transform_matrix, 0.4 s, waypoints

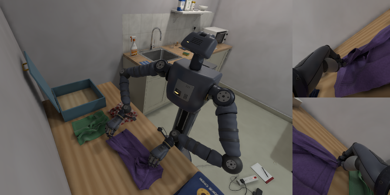R 541 -226 847, 45 9 -89, 88 16 46, 0, tips 11 44 124, 22 50 126, 2 50 125, -13 47 122, -27 49 109. L 475 98 866, 47 -1 -88, -88 3 -47, 0, tips 13 -49 123, 22 -47 124, 3 -52 128, -12 -47 122, -27 -49 109. Base. Camera 831 328 1690, -58 -52 -62, -71 69 9
right matrix: -0.180 0.875 0.449 0.541 0.984 0.157 0.087 -0.226 0.006 0.457 -0.889 0.847; gripper: 0.000; thumb: 0.011 0.044 0.124; index: 0.022 0.050 0.126; middle: 0.002 0.050 0.125; ring: -0.013 0.047 0.122; little: -0.027 0.049 0.109
left matrix: -0.036 -0.884 0.466 0.475 -0.999 0.034 -0.013 0.098 -0.004 -0.466 -0.885 0.866; gripper: 0.000; thumb: 0.013 -0.049 0.123; index: 0.022 -0.047 0.124; middle: 0.003 -0.052 0.128; ring: -0.012 -0.047 0.122; little: -0.027 -0.049 0.109
base: 0.000 0.000 0.000

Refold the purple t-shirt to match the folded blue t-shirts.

right matrix: -0.187 0.867 0.462 0.540 0.982 0.164 0.090 -0.226 0.002 0.470 -0.882 0.844; thumb: 0.021 0.086 0.098; index: 0.018 0.024 0.112; middle: 0.005 0.037 0.118; ring: -0.013 0.048 0.121; little: -0.028 0.049 0.109
left matrix: -0.037 -0.880 0.473 0.470 -0.999 0.034 -0.014 0.098 -0.004 -0.474 -0.881 0.854; thumb: 0.021 -0.086 0.098; index: 0.018 -0.025 0.112; middle: 0.006 -0.034 0.118; little: -0.027 -0.050 0.109
